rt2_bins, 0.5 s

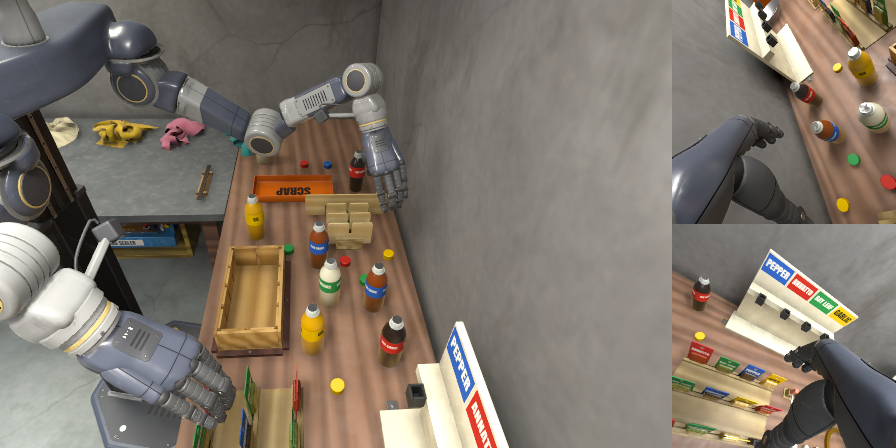R 430 -411 350, 0 0 -100, 100 0 0, 96, tips 15 -12 123, 21 106 124, 4 106 125, -13 107 122, -28 104 102. L 647 121 299, 13 19 -97, -40 91 13, 96, tips 15 12 123, 21 -106 124, 4 -106 125, -13 -107 122, -28 -104 102. Base. Camera 636 -624 834, -8 75 -66, 99 14 4

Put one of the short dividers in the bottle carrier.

0 128 128 128 128 128 128 0 128 128 128 128 128 128 128 128 128 128 128 128 128 128 128 108 191 87 107 149 96 0 128 128 128 128 128 128 128 128 128 128 128 128 128 128 128 128 128 128
